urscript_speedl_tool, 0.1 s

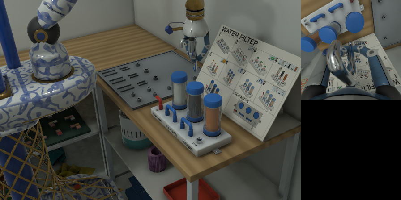R 126 545 1168, 1 100 5, 39 -5 92, 7, tips 0 -10 146, 10 5 146, -11 6 147. Base. Camera 782, -3 52 85, 100 6 0

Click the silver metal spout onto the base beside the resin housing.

speedl(in_tool([-0.075, -0.225, -0.019, 0.00, 0.00, 0.00]), a=5)
rq_move(255)
set_thumb([0.000, 0.000, 0.000])
set_index([0.000, 0.000, 0.000])
set_middle([0.000, 0.000, 0.000])
set_base([0.000, 0.000, 0.00])
